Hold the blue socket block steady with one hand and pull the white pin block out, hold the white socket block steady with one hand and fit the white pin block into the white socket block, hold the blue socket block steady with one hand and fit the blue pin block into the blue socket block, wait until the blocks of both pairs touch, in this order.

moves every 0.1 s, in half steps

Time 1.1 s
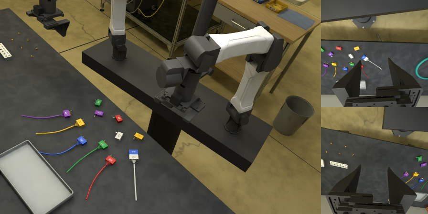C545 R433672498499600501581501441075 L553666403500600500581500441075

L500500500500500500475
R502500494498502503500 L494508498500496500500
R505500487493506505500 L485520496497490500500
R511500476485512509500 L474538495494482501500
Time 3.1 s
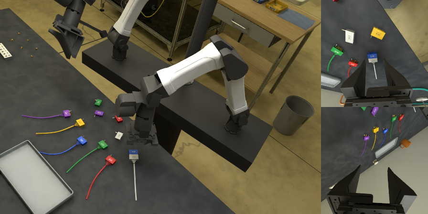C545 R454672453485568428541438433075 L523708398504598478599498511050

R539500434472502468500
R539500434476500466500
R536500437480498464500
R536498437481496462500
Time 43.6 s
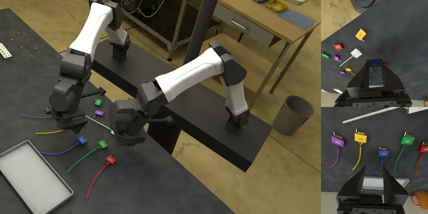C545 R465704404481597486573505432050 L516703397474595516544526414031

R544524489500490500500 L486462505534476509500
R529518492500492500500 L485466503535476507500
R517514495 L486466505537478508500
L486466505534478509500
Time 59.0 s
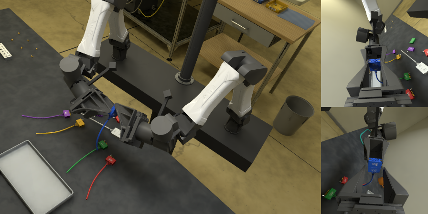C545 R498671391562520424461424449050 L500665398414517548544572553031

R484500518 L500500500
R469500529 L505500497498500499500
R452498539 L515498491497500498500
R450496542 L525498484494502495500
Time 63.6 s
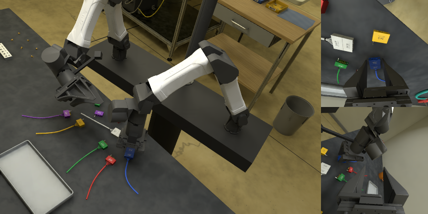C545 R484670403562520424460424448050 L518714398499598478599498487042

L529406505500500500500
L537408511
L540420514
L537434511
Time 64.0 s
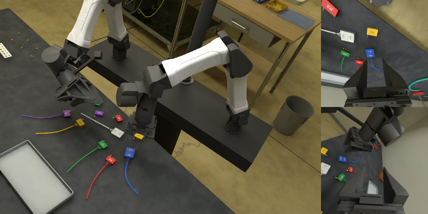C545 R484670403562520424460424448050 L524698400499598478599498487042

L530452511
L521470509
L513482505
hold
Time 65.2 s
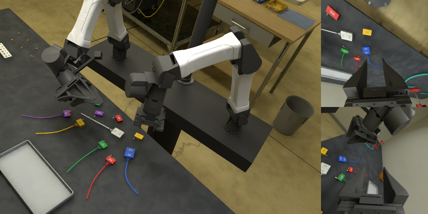C545 R484670403562520424460424448050 L529691401499598478599498487042

hold
hold
hold
hold
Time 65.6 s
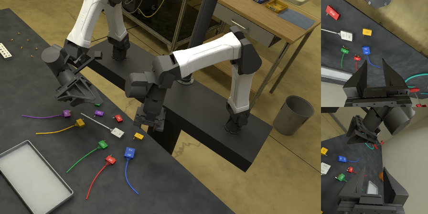C545 R484670403562520424460424448050 L529691401499598478599498487042

hold
hold
hold
hold
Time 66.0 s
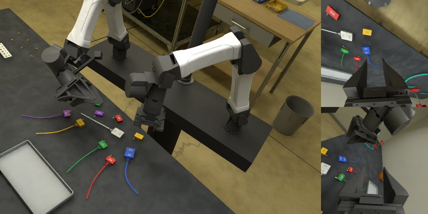C545 R484670403562520424460424448050 L529691401499598478599498487042

done
